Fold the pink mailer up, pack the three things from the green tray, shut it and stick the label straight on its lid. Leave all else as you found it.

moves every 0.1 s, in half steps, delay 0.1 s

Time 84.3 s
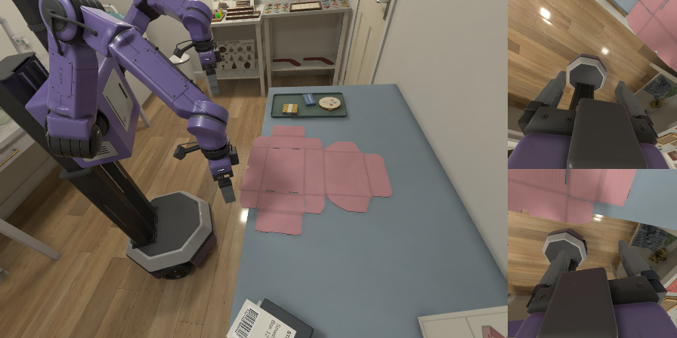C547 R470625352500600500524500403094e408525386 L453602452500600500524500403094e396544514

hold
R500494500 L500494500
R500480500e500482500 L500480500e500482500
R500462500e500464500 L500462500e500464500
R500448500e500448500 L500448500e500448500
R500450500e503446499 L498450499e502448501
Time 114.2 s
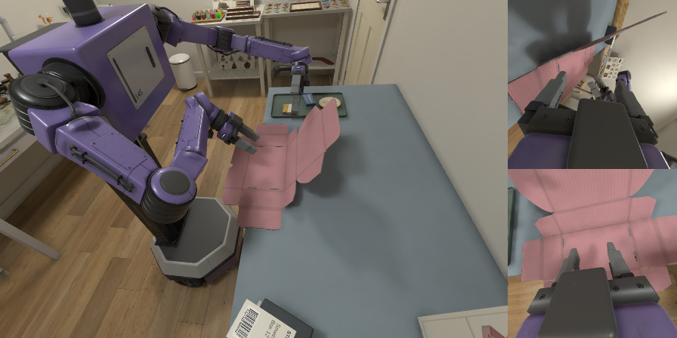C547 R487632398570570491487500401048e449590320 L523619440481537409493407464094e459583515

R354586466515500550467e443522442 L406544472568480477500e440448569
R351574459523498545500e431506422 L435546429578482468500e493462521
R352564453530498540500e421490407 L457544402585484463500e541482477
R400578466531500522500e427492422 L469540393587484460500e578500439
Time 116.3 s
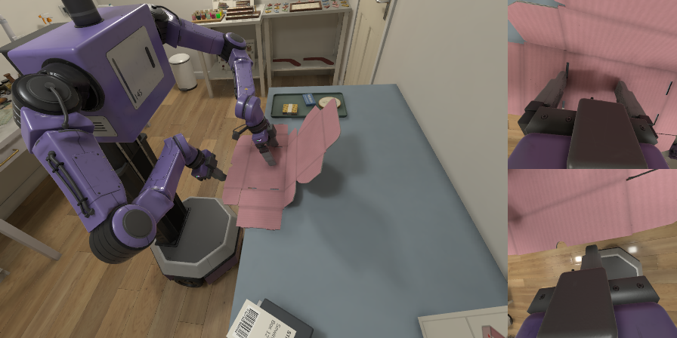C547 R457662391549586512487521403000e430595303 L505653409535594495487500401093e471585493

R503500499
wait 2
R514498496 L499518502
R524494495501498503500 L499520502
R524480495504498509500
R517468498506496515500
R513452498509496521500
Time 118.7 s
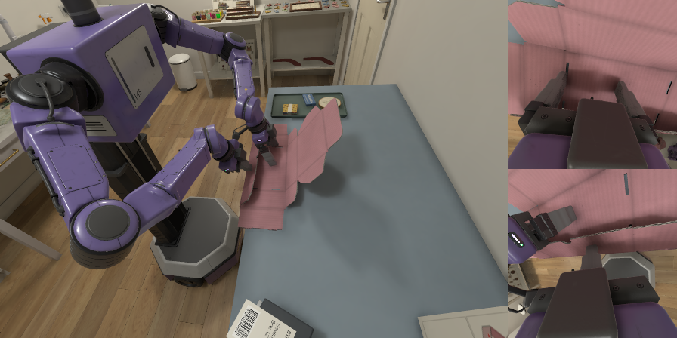C547 R482647388541586529488537408000e433581295 L505653409535593496488500401094e471585492

R505504498
R496496500499498502500
R484486500499498506500
R467482502498494515500
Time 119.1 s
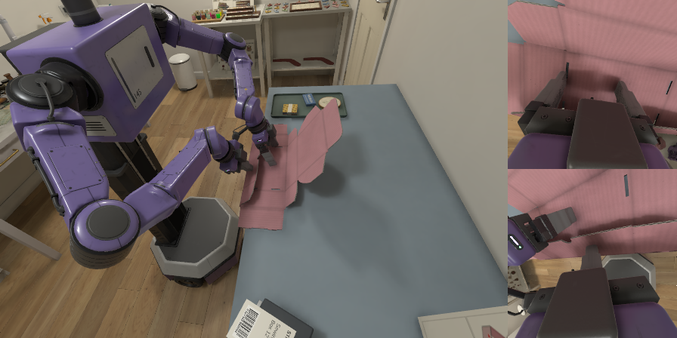C547 R482648388542586530488538408000e433581295 L505653409535593496488500401094e471585492

R454482499499492522500
R441496483505488524500
R436512459515484522500e436474450
R442526433529478521500e400462432
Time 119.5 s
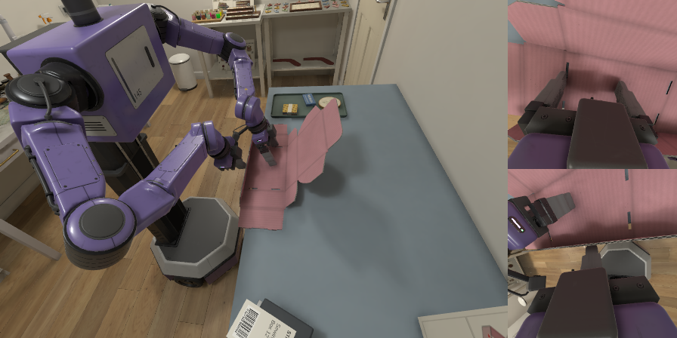C547 R475645388532590531488536408000e432578293 L505653409535593496488500401094e471585492

R457530414541476521500e387452432
R474528405548476520500e395450445
R483526401551478520500
R488524404549480519500
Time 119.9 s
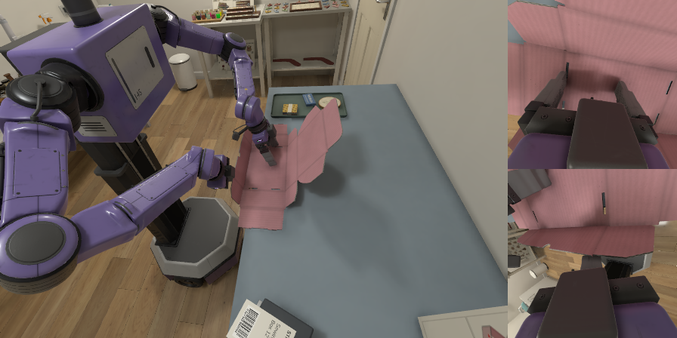C547 R466649376516585551494552415000e416571283 L505653409535593496488500401094e471585492

R496516426537486512500
R500508459522492506500
hold
R502502497
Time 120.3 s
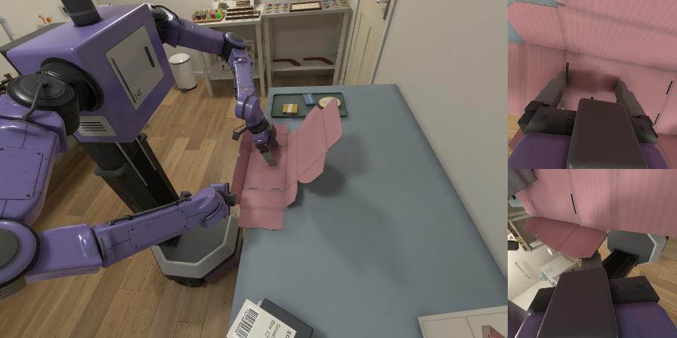C547 R465652363504572569497569428000e408568280 L505653409535594496488500401094e471585492

hold
hold
R524496486502498501500
R548492476503496502500e516508504
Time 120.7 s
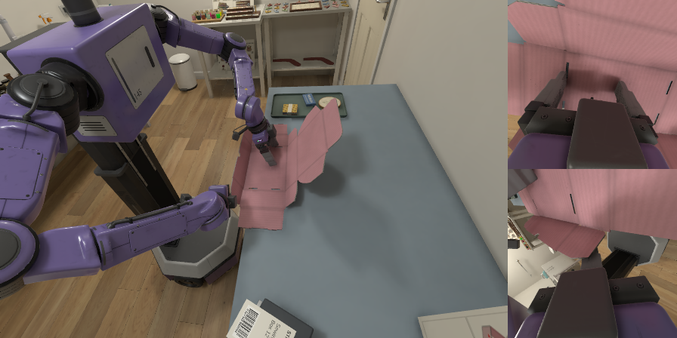C547 R465652363504571570497570429000e408568280 L505653409535594496488500401094e471585492

R565484475e526510508
R568480486e529512510
R565476502e537508512
R564476518e540510514
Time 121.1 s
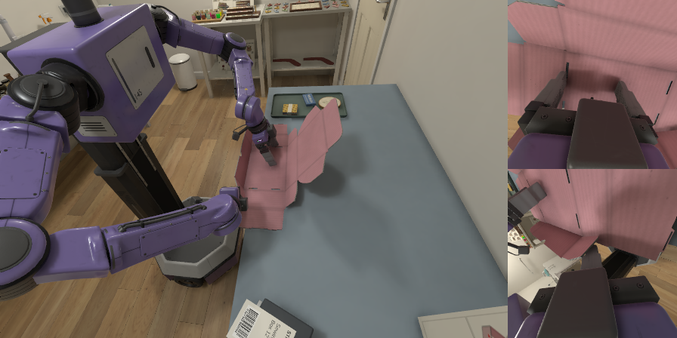C547 R474649359502570571498571430000e411569281 L505653409535594496488500401094e471585492

R559478538e547512518
R551480552e548514520
R536484562e544512520
R519488564e538510519
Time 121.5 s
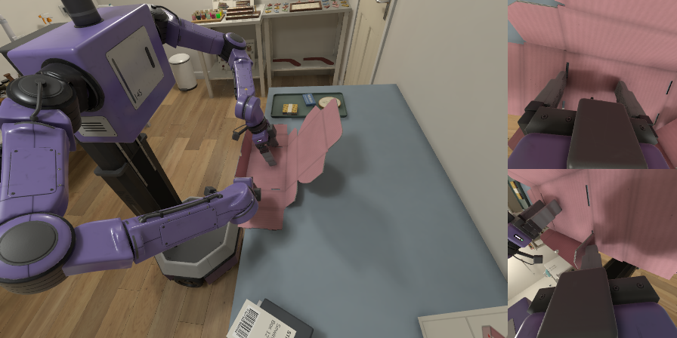C547 R483645365502570571498571430000e418571283 L505653409535594496488500401094e471585492

R504494562e528510516
R493500561
R482508556
R476514551
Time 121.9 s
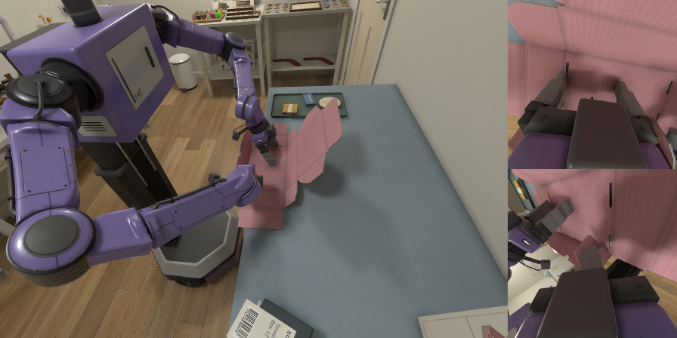C547 R483644375502570571498571430000e424573286 L505653409535594496488500401094e471585492

R475516541
R478516531
R485514519
R494508506
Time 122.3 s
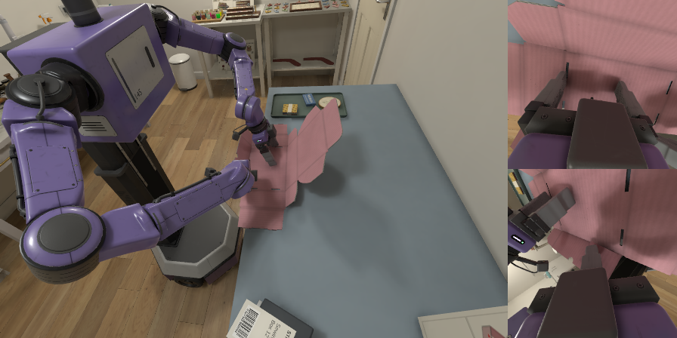C547 R479647382502570571498571430000e425574287 L505653409535594496488500401094e471585492

R516494479
R533480450
R535478410e468482480
R524486385500502500500e450480471
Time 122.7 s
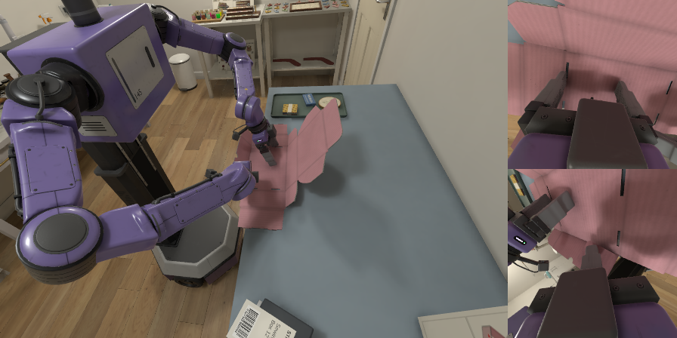C547 R481645378502570571498571430000e425574287 L505653409535594496488500401094e471585492

R539502375502518501500
R562514379504538500500
R587522386507552499500
R598524392508556498500
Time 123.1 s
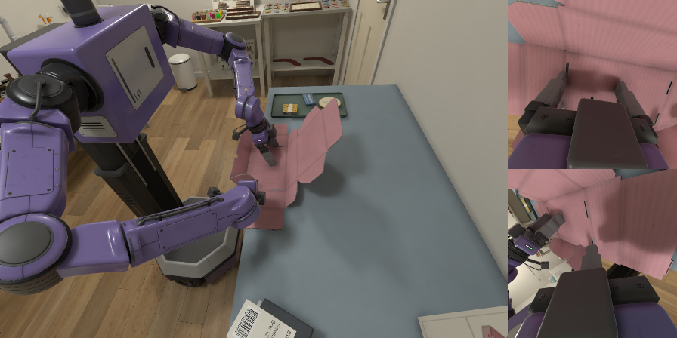C547 R488645359510569571490572432000e418571283 L505653409535593496488500401094e471585492

R611524413505542498500
R624520435e550534530
R635518457
R633518472500504500500
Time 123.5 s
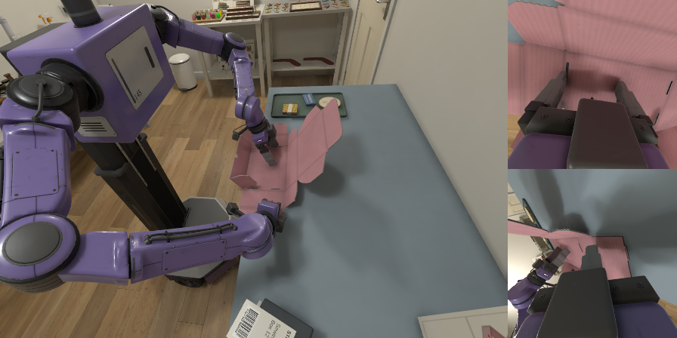C547 R506648344526567570476574438000e419572284 L505653409535593496488500401094e471585492

R600516497
R560514525
R524510555
R501506572
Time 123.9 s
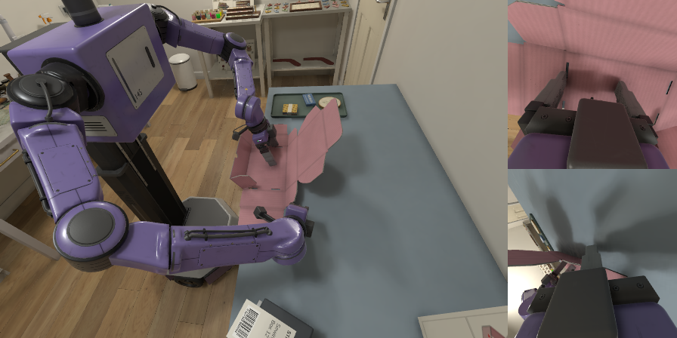C547 R521651344527566570475575438000e431578292 L505653409535594496488500401094e471585492

R474502561
R451500541
R440490521e457486466
R437486522
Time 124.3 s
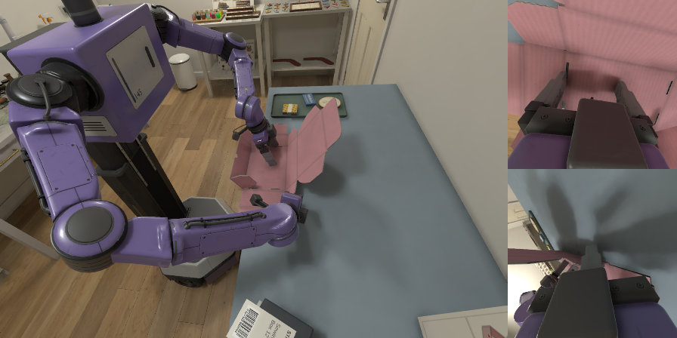C547 R517650352528567569475575438000e431577292 L505653409535594496488500401094e471585492

R445480533 L498518503
R455470539
R463470550
R471472559 L498518503
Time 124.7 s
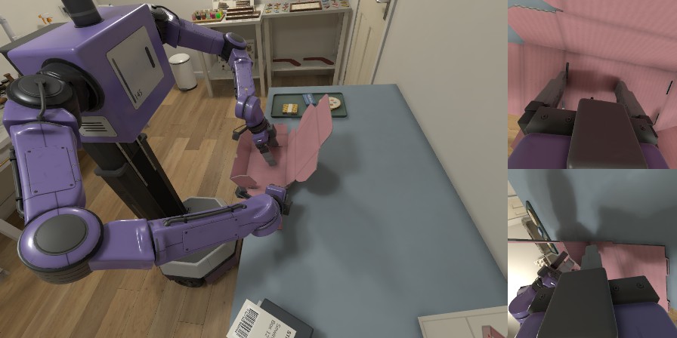C547 R508647358528567569475574438000e425574287 L505653409535594496488500401094e471585492

R487480568
R504488574
R518498570e539510524
R527506561
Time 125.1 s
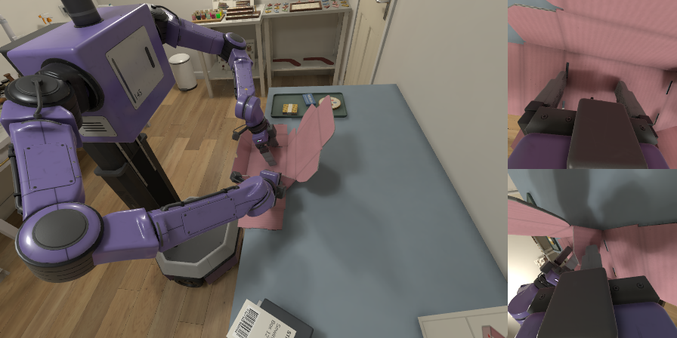C547 R506643368528567569475574438000e427571287 L505653409535594496488500401094e471585492

R532514548
R535518540
R532522532
R528522523
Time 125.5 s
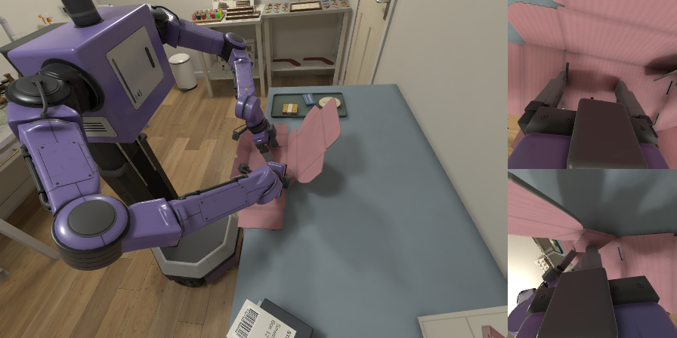C547 R511645376527567569475574438000e434574292 L505653409535594496488500401094e471585493

R520516514
R510508503
R485490487
R464476461
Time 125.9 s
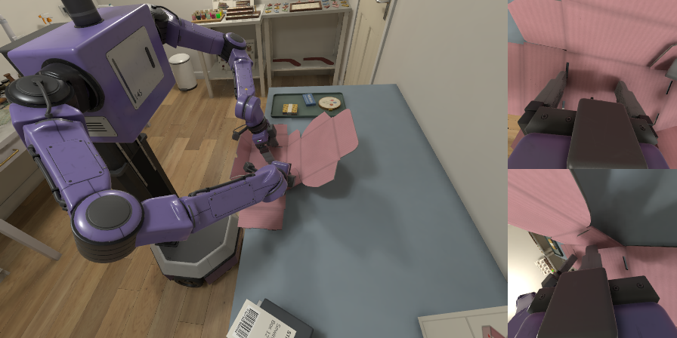C547 R513647379527567569475574438000e437576295 L505653409535594496488500401094e471585492

R454470423
R459476401e424480448
R474486416
hold
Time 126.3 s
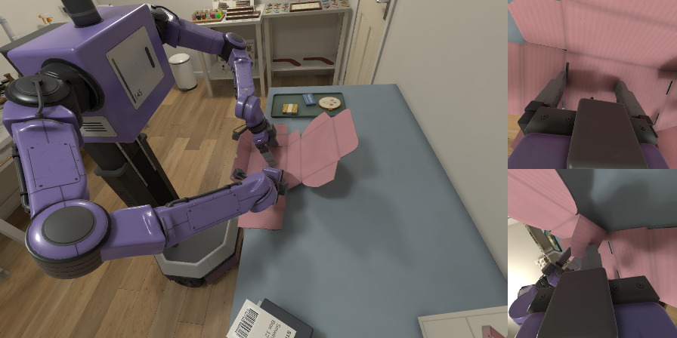C547 R506643367528567569475574438000e429572288 L505653409535594496488500401094e471585492

hold
hold
hold
R501502498
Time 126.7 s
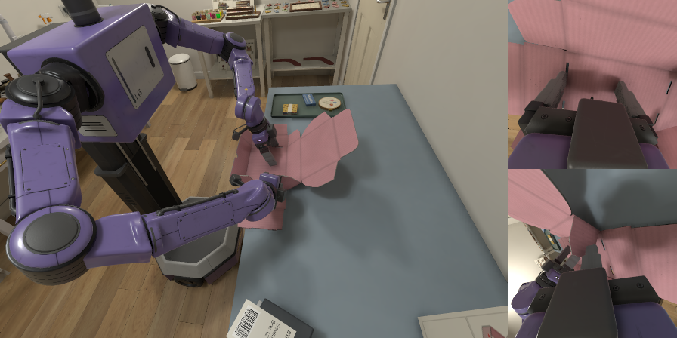C547 R505642363527567569475574438000e425572286 L505653409535594496488500401094e471585492

hold
R498498496497498501540 L499516502
R476482489486484504540 L499506502
R450462479475470507540 L499492502
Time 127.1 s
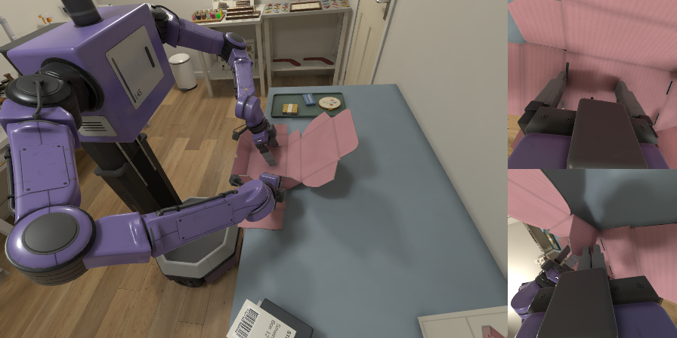C547 R505642363527567569475574437022e425571286 L505653409535594496488500401094e471585492

R432444473464460507540 L499476502
R428442478458458506540 L495454504500502500460e505484512
R448450510452472500518 L479424520500500500460e501474531
R473464547448488491500 L462402543499498502460e494462559
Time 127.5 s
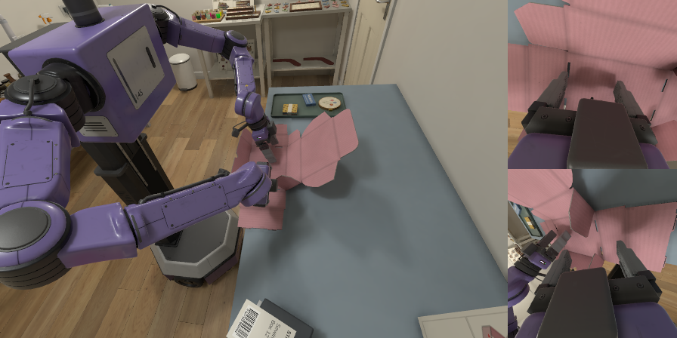C547 R495634359511580559488560421094e422564283 L504649409534594496487500401073e472583493

R495470578444500482500 L453404570487500511460e472456599
R504474590444504477500e593474550 L448424592472504521460e438456637
R509476590445506476500e607474570 L445452609455510532460e395456670
R513486588448508475500e614476587 L442470619442514541476e358450677
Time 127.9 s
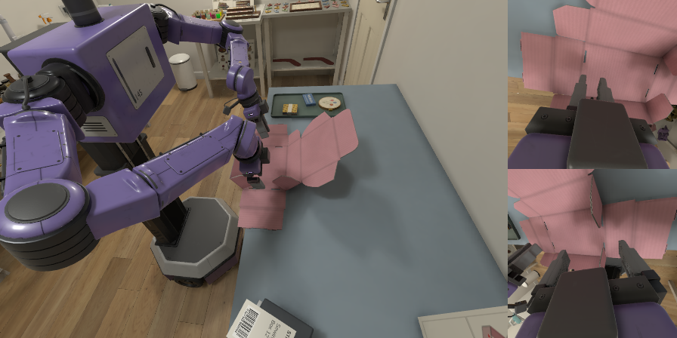C547 R493629370518593532493533406094e432558287 L497634420528595487486490401014e468577507

R521508581453510478500e615482606 L438484621437516542500
R530536572458510481500e603498611 L436492618435516541500
R534562558468510487500 L422516601442514534500
R533576544476508489500 L412542583448514528500
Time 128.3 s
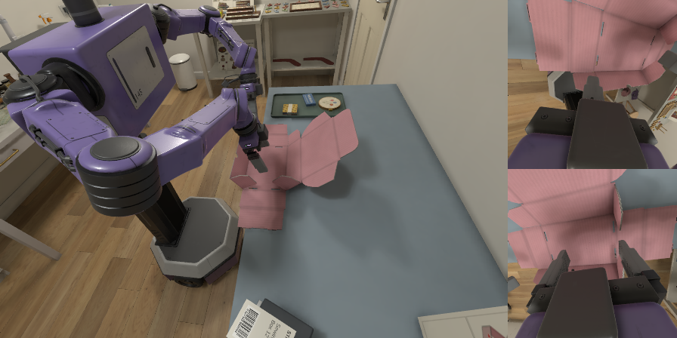C547 R497631384530595505491508401094e450556303 L486632440503589454484455412000e445569533

R527590525 L404566565455514523500
R523596508e516554541 L409582552461514520500
R516590500e503554523 L441602524474508513500
R508576498e498548512 L477614487
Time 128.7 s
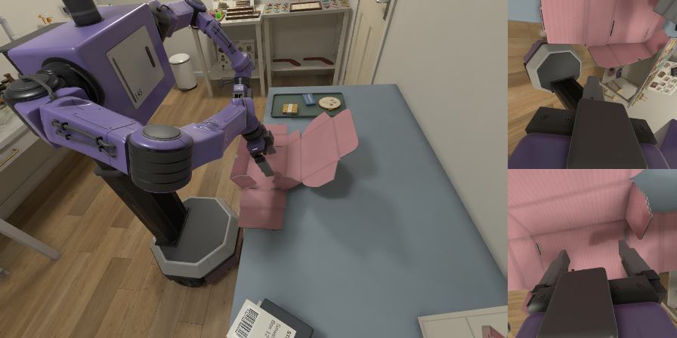C547 R502645388534594496488500401094e458561316 L471642450488573433485432428000e429561541

R502556497 L507592435
R501540498 L518552400
R498524499 L515516412
L509502448
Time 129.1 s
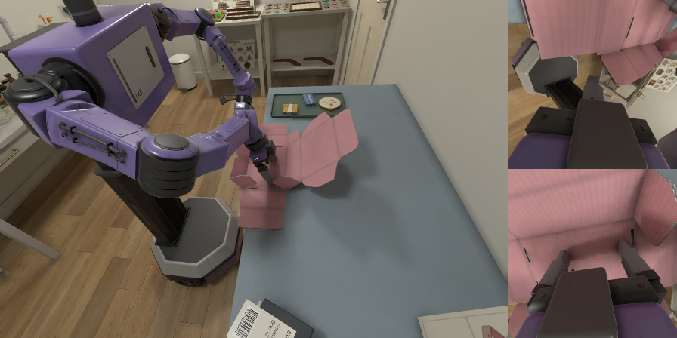C547 R503653388534594496488500401094e458567318 L471656440485570431486429431000e435571537

hold
R499518497
L503500499
hold
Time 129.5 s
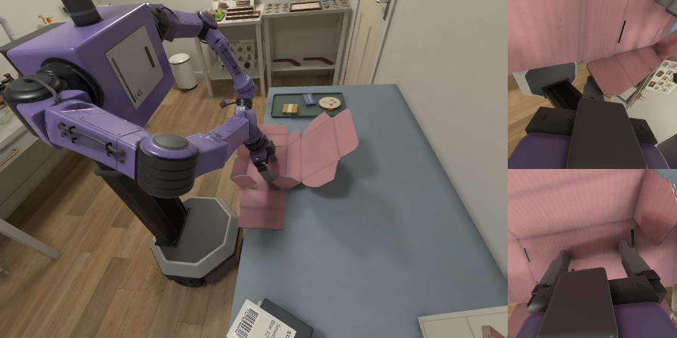C547 R503653388535594496488500401094e458567318 L472656436486571431486429430000e439574534

L518490501500502500500
R499520497 L546474508
L569462509e516498493
L571458504500502500500e519500490
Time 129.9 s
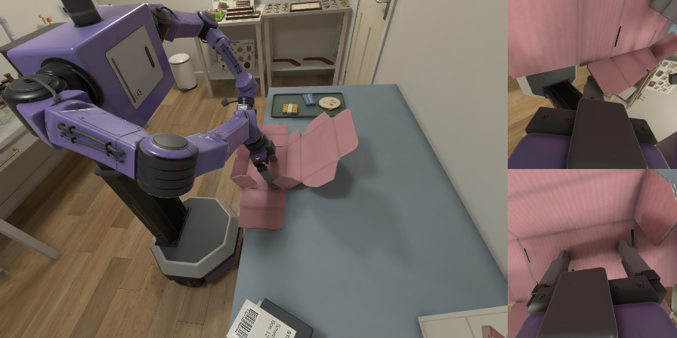C547 R503653388535594496488500401094e458567318 L475653437486571431485430431000e440574534

R499522497 L565460491e524504486
L558462475e529506482
L549466459
L539470444
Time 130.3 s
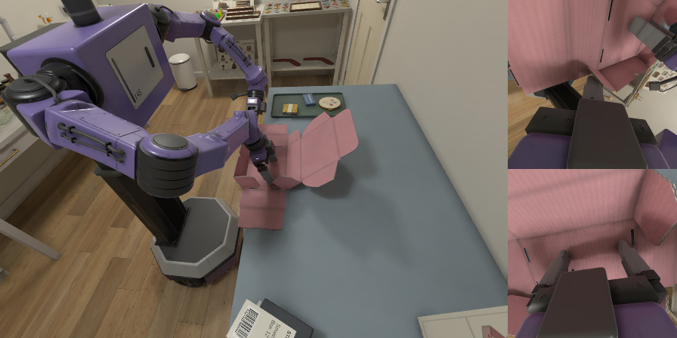C547 R503653388535594496488500401094e458567318 L485647435485571431485430431000e443574532

L526478434
L514486430
L501494434
L489502439
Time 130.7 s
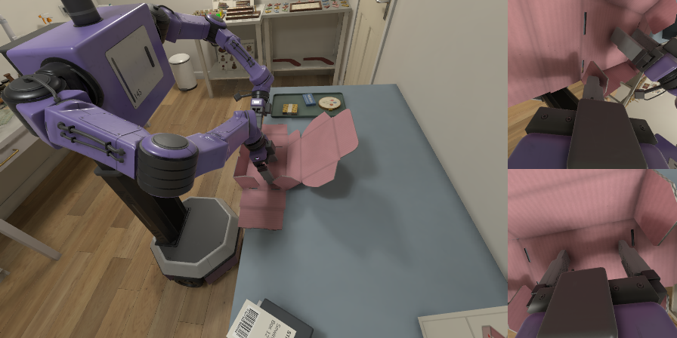C547 R503653388535594496488500401094e458567318 L489643425485571431485430431000e450576527

L480510445e515522478
L474516453e510522483
L471520463
L475520472
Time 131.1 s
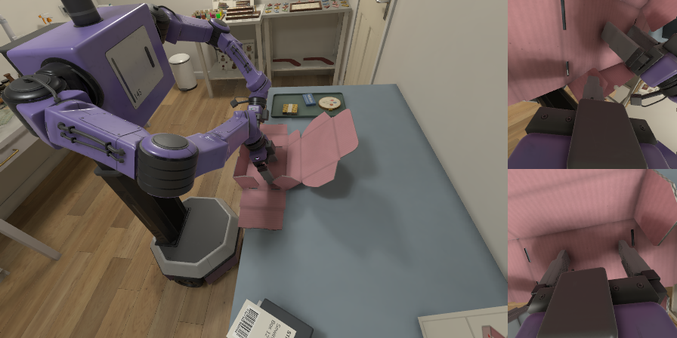C547 R503653388535594496488500401094e458567318 L485645416485571431485430431000e453579523

L479516481
L488512489
L507500504
L534484526
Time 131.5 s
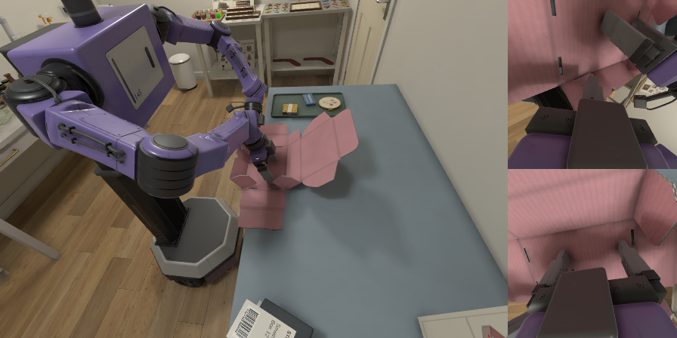C547 R503653388535594496488500401094e458567318 L482647413485571431485430431000e454581522

L552476559
L552478596e466470540
L558492613497490501500e456472546
L579510612495472502500e455482539
